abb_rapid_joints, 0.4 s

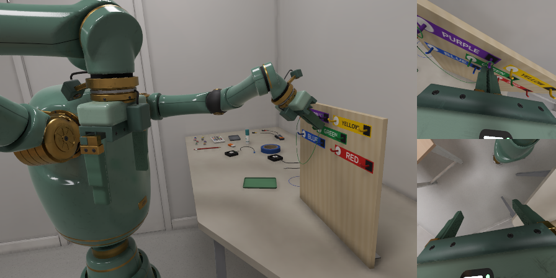R joints 15 127 7 116 164 -106 59, 346 -387 352, -5 0 -100, 0 100 0, 110. L joints 98 4 -69 63 71 -113 -60, 706 63 322, 70 24 -67, 47 -86 19, 3. Torso joints 296. Base. Camera 564 -734 505, -22 94 -26, 98 20 -8
T_ROB_R: MoveAbsJ [14.5,127.0,7.3,116.4,163.9,-106.3,58.6], vmax, fine, tool0;
T_ROB_R: g_MoveTo 110.0;
T_ROB_L: MoveAbsJ [97.9,3.5,-69.4,63.4,70.6,-113.1,-60.2], vmax, fine, tool0;
T_ROB_L: g_MoveTo 3.2;
Set_torso [295.9];
Set_base [0.0,0.0,0.0];

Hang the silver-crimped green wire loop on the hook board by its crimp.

T_ROB_L: MoveAbsJ [97.7,3.3,-69.6,62.3,69.7,-111.5,-61.2], vmax, fine, tool0;
T_ROB_L: g_MoveTo 0.4;
Set_base [0.0,-0.1,0.0];
